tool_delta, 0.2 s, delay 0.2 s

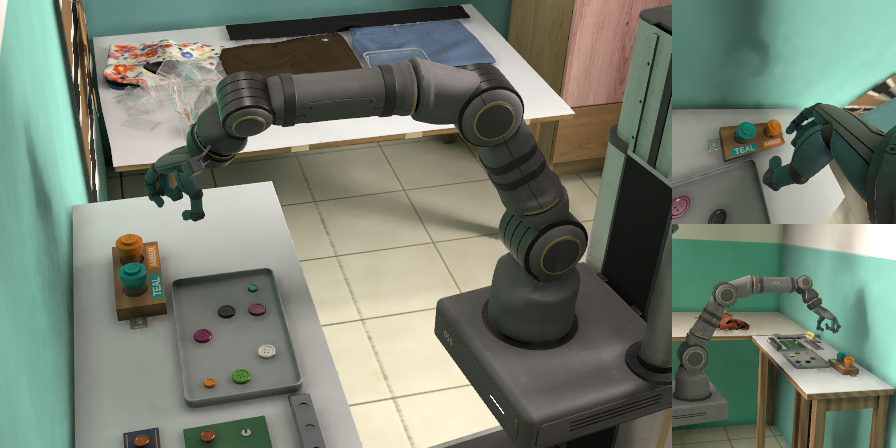R -218 706 1045, -9 99 -12, -79 0 61, 24, tips 13 14 90, 13 65 91, 5 36 62. Base. Camera 847, 0 57 82, 100 0 0

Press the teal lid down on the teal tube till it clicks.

done
